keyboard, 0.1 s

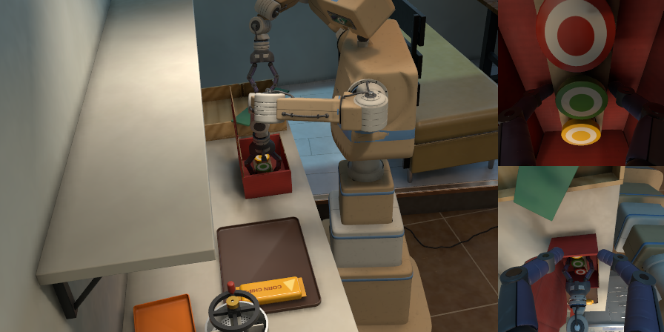R -38 1009 1980, -2 94 -35, 100 0 -6, 42, tips 0 -30 146, 0 29 146. L -59 1208 1713, -2 99 14, -99 0 -11, 70, tips 0 44 146, 0 -43 147. Base. Camera 2049, -5 57 82, 100 9 0

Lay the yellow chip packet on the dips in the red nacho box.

L> r8
